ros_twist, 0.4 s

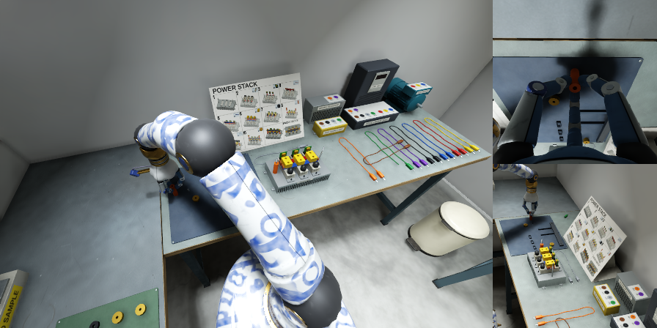R 501 320 54, 0 1 -100, 91 -41 0, 13, tips 0 -14 148, 13 7 148, -13 7 147. Base. Camera 16 135 690, 64 -13 -76, -20 -98 0

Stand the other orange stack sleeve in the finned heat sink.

twist: {linear: {x: 0.000, y: 0.000, z: 0.019}, angular: {x: 0.00, y: 0.00, z: 0.00}}
gripper: {position: 0.000}
thumb: {thumb_x: 0.000, thumb_y: 0.004, thumb_z: -0.007}
index: {index_x: -0.001, index_y: 0.000, index_z: -0.005}
middle: {middle_x: 0.003, middle_y: 0.000, middle_z: -0.003}
cmd_vel: {linear: {x: 0.000, y: 0.000}, angular: {z: 0.000}}
